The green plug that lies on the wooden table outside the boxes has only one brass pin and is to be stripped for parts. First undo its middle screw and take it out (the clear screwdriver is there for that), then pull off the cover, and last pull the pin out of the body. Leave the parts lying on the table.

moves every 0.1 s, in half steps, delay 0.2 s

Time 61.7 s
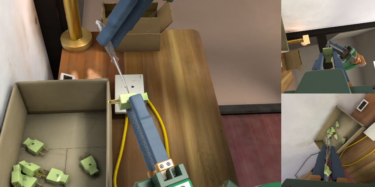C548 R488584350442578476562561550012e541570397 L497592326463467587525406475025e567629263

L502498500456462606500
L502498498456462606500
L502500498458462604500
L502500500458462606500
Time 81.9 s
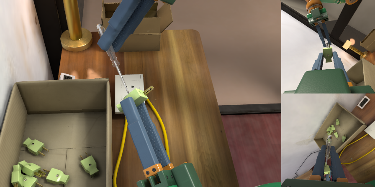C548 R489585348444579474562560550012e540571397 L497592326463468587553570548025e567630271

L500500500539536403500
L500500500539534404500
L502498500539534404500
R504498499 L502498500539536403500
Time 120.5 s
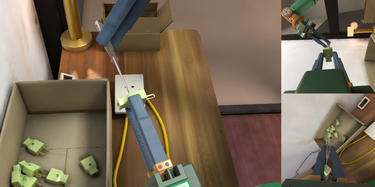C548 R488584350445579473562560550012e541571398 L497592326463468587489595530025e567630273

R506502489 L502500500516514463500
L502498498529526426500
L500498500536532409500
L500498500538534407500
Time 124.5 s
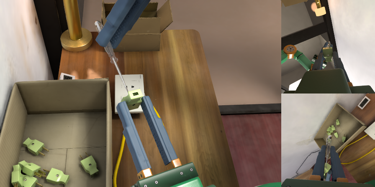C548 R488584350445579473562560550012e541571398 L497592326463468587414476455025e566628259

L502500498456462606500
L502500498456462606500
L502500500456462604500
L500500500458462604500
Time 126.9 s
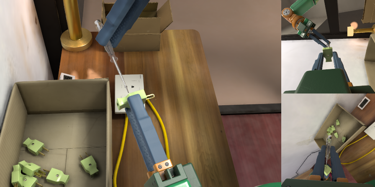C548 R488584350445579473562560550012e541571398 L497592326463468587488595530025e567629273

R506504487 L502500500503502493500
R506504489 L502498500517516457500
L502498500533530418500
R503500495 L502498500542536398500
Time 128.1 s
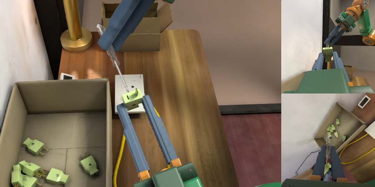C548 R489584348445579473562560550012e541571397 L497592326463467587593478531025e567629270

L502498502544540394500
L502498500544538396500
L500498500542538396500
R502500498 L502500502544538396500
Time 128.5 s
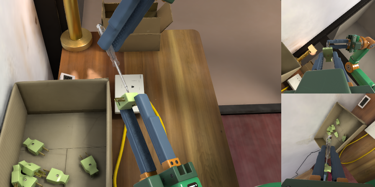C548 R489585348445579473562560550012e541571397 L497592326463467587550414489025e567629268

L502500502544538394500
L502498502544540394500
L500498500544540396500
L502500500544538394500
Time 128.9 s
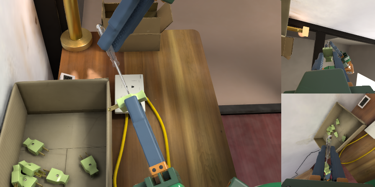C548 R489585348445579473562560551012e541571397 L497592326463467587471415456025e567629265

L502500500542538394500
R504500497 L502498502544538394500
L500498502541536400500
R500498502 L500498500526522437500
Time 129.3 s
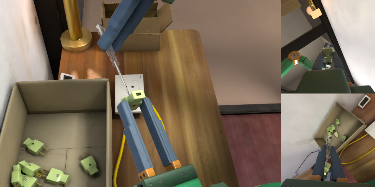C548 R489585348445579473562560550012e541571397 L497592326463467587410489458025e566628260

R499496506 L500498500508506485500
R497496509 L502500500484486539500
R499498506 L502500500467470582500
R500498502 L502500500458462602500
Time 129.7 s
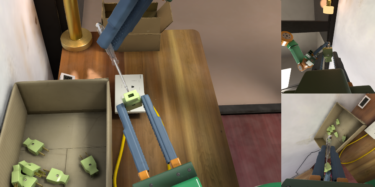C548 R489584349445579473562560550012e541571397 L497592326463467587407513466025e566627258

L502498500456462606500
L502498500456464606500
L500500498456462606500
L500500498458462604500
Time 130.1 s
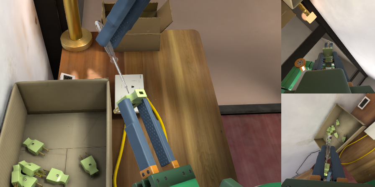C548 R488584350445579473562560550012e541571398 L497592326463467587439438451025e566629263

L502500500456462606500
L502500500456462606500
R502498500 L502498500456462606500
L502498498456462606500
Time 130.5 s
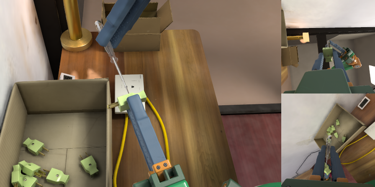C548 R488584350445579473562560550012e541571398 L497592326463467587515405471025e567629266

L502498498458462606500
L502500498456462606500
L502500500456462606500
L500500500458462606500
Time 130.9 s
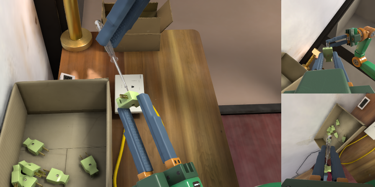C548 R488584350445579473562560550012e541571398 L497592326464467587581443512025e567629269

L500500500456462606500
L502500498456462604500
L502498498456460606500
L502500500458462606500
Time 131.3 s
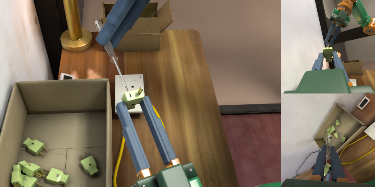C548 R488584350445579473562560550012e541571398 L497592326464468588587522544025e567629271

L502500500458462606500
L502498498458462606500
L502498498459464600500
L502500500474478563500
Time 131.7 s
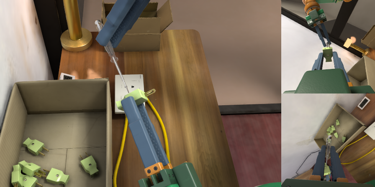C548 R488584350445579473562560550012e541571398 L497592326463468587528585544025e567630273

L502500500
hold
L502500498500500500500
R502500498
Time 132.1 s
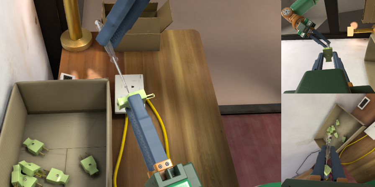C548 R488584350445579473562560550012e541571398 L497592326463468587489595530025e567629273

R505502493
R506504487 L502498500503502493500
R506502489 L502498500518516459500
L502500500533530418500
L502500500542536398500
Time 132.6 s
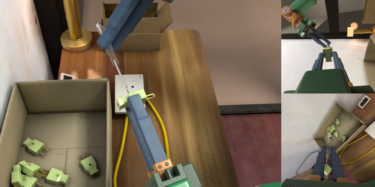C548 R489585348445579473562560550012e541571397 L497592326463468587494594532025e567629273

L500500500544538394500
L500498500544538394500
L502498500544538394500
L502498500544538396500
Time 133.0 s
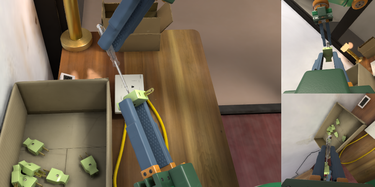C548 R489585348445579473562560550012e541571397 L497592326463468587566557549025e567630272

L502500502544540394500e496498499
L500500502544540394500
L500498500544538394500
L502498500542538394500
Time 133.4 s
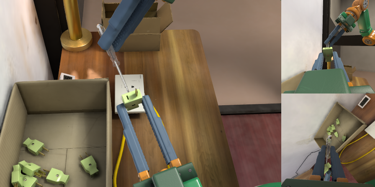C548 R489585348445579473562560550012e541571397 L497592326464467587593478530025e567629270

L502498500544538394500
R502500498 L502500502544538396500
L502500500544538396500
L502498500544540396500
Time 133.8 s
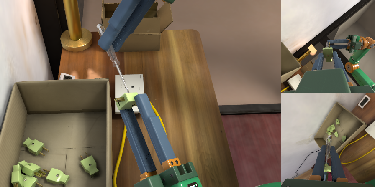C548 R489585348445579473562560550012e541571397 L497592326463467587550414489025e567629268

R502500498 L500498500544540396500
L500498500544538394500
L502500502541538392500
L502500502544538394500
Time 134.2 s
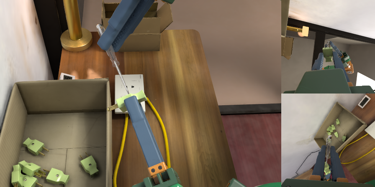C548 R489585348445579473562560550012e541571397 L497592326464467587471415456025e567629265

L502500502544538394500
L502498500544538396500
L502498500541536400500
R500498502 L500500500526524437500
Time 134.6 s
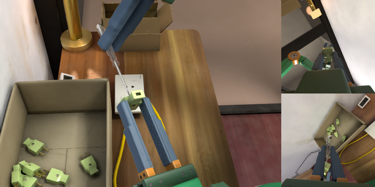C548 R489585348445579473562560550012e541571397 L497592326463468587413479455025e566628261

R499496506 L500500502506506485500
R497496509 L502498502484486539500
R499496506 L502498500467470582500
L502500498458462604500
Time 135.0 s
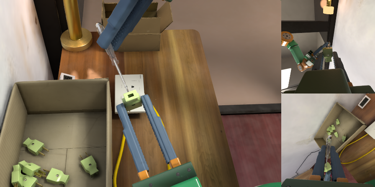C548 R488584349445579472562560550012e541571397 L497592326463468587407506463025e566628259

L502500498457462608500
R500500500 L502498500456462606500
L502500500456462606500
L502500498458462604500
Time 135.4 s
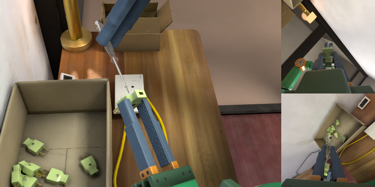C548 R488584350445579473562560550012e541571398 L497592326463467587447431451025e567629264

L502500500458464604500
L500498500456462606500
R502498498 L500498498456462606500
L502500498456462606500
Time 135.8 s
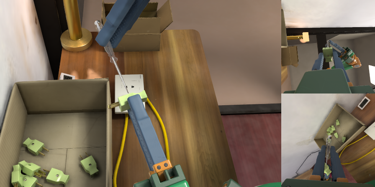C548 R488584350445579473562560550012e541571398 L497592326464467587515406471025e567629267

R504498499 L502500500456462606500
L502500500456462606500
L502498500458462606500
L502500498458462606500
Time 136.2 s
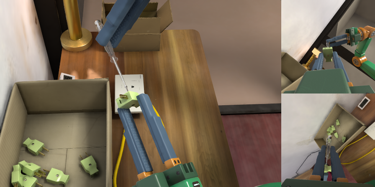C548 R488584350445579473562560550012e541571397 L497592326464468587581442512025e567629269

L500500498456462606500
L500498500456460606500
L502498500456460606500
L502500498458462606500
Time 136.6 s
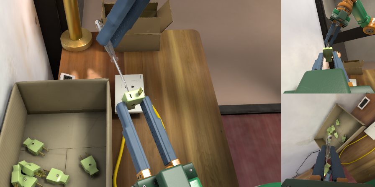C548 R488584350445579473562560550012e541571398 L497592326464468587587523544025e567629271

L502500498456462606500
L502500498456462606500
L502500500461466597500
L502498500476478563500
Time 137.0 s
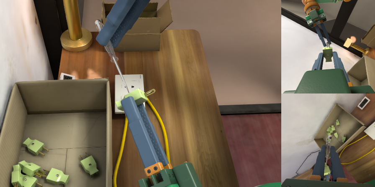C548 R488584350445579473562560550012e541571398 L497592326463468587528586543025e567629273

hold
hold
hold
R503502491
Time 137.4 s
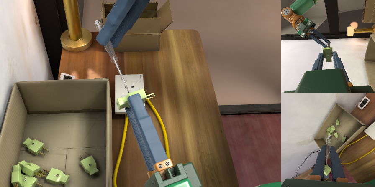C548 R488584350445579473562560550012e541571398 L497592326463468587489595530025e567629273

R506504487 L502500500501502496500
R506502489 L502500498513512469500
L502500498527522439500
L500500500532528422500
L502500502532530420500
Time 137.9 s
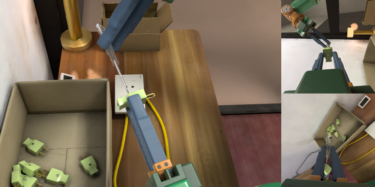C548 R489584348445579473562561550012e541571397 L497592326463468587499594534025e567629273

L502500500532528422500
L500498500532528422500
L500498500532528420500
L502498500530528424500
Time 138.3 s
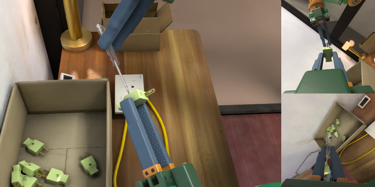C548 R489584348445579473562560550012e540571397 L497592326463467587556567549025e567630272

R504500497 L502500500519518452500e499500504
L500498500507506483500
hold
hold
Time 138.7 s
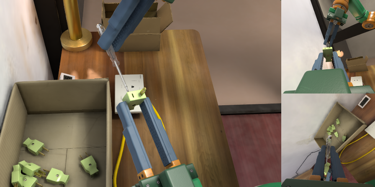C548 R489584348445579473562560550012e541571397 L497592326464468587587521544025e567629271

L502500500518514459500
L502500502535530415500
R502500498 L502500502542538398500
L500498500544538396500
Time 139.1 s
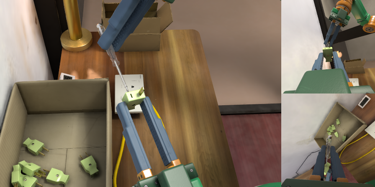C548 R489584348445579473562561550012e541571397 L497592326463468587591507541025e567630272

L500498500544538394500
L502498500544538394500
L502498500544540394500
R502500498 L502498502541536402500
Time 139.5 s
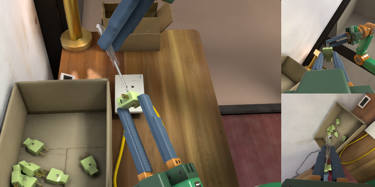C548 R489584348445579473562560550012e540571397 L497592326463468587566425500025e567630269

L500500502525522439500
L500500500510510476500
hold
hold
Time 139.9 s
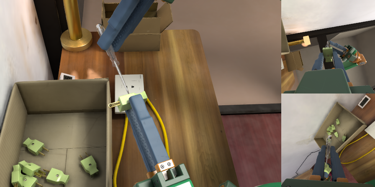C548 R489585348445579473562560550012e540571397 L497592326463467587515405471025e567629267

L502498502518514459500
R502500498 L502498502535530415500
L502498502542538396500
L502498500542538394500
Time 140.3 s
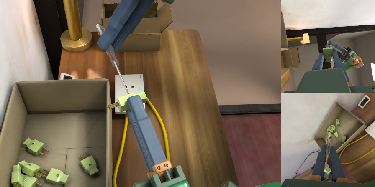C548 R489585348445579473562560550012e540571397 L497592326463467587500406465025e567629267

L502498500544538394500
L502500502544538396500
L500500502544538396500
L500500502541536402500
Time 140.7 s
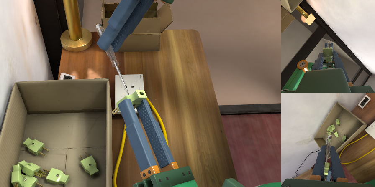C548 R489585348445579473562560550012e540571397 L497592326463468587429450451025e567629263

R502498502 L502500500524522437500
R501496506 L502500500506506485500
R497496509 L502498500484486541500
R497496507 L500498500467470582500
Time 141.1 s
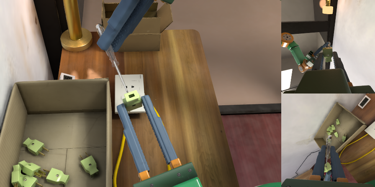C548 R489585348445579473562560550012e541571397 L497592326463468587407518467025e566628260

L500498500458462602500
L502498500458462606500
L502500498458462606500
L502500498456462606500
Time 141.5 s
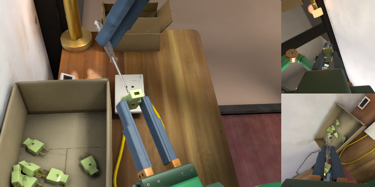C548 R488584350445579473562560550012e541571397 L497592326463467587419466453025e566628263

L502500500456462606500
L502500500456462604500
L502500500456462606500
L502498498456462606500
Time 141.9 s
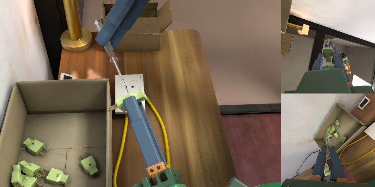C548 R488584350445579473562560550012e541571397 L497592326463467587484410459025e567629267

L500498498456462606500
L500500498456462606500
R502498500 L502500500456462606500
L502500500456462606500
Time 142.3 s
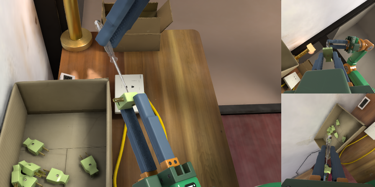C548 R488584350445579473562560550012e541571397 L497592326464468587561421496025e567629269

L502500500456462606500
L502498498458462606500
L502498498458462606500
L502500500458462606500
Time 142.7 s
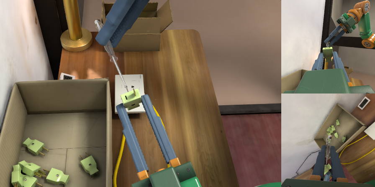C548 R488584350445579473562560550012e541571397 L497592326464468588593491535025e567629271

L502500500458462606500
L500500498456460606500
L500500498456460606500
L502500500459464600500
